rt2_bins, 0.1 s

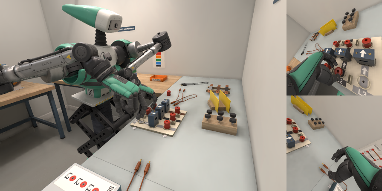R 460 -326 991, -1 0 -100, 94 34 -1, 38, tips 15 20 124, 23 73 126, 6 74 125, -10 40 66, -21 39 60. L 355 -12 862, 0 1 -100, -70 -72 -1, 27, tips 15 -26 124, 24 -67 125, 6 -69 125, -10 -43 56, -22 -42 51. Base. Camera 718 -676 1216, -47 81 -36, 87 49 -6

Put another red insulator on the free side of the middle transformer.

0 128 128 128 128 128 128 153 128 128 128 128 128 128 128 128 128 128 128 128 128 128 128 128 143 130 127 128 136 155 128 130 128 128 126 128 128 127 128 128 128 129 128 128 130 128 128 128
